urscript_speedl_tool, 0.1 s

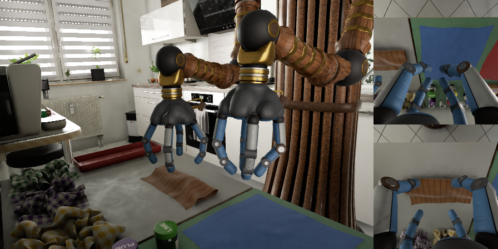R -48 261 720, -1 100 -1, -15 -1 -99, 111, tips 0 -66 179, 65 0 179, 0 65 179, -66 0 179. L 115 216 515, -11 99 -8, 98 10 -15, 34, tips 0 27 179, 27 0 179, 0 -27 179, -26 0 179. Base. Camera 1100, -1 22 98, 100 5 0

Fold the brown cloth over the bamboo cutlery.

speedl(in_tool([0.052, 0.018, 0.007, 0.05, 0.04, -0.02]), a=5) # right
rq_move(109) # right
set_thumb([0.000, 0.000, 0.000]) # right
set_index([0.000, 0.000, 0.000]) # right
set_middle([0.000, 0.000, 0.000]) # right
set_ring([0.000, 0.000, 0.000]) # right
speedl(in_tool([0.000, 0.000, 0.000, 0.00, 0.00, 0.00]), a=5) # left
rq_move(211) # left
set_thumb([0.000, 0.000, 0.000]) # left
set_index([0.000, 0.000, 0.000]) # left
set_middle([0.000, 0.000, 0.000]) # left
set_ring([0.000, 0.000, 0.000]) # left
set_base([0.000, 0.000, 0.00])
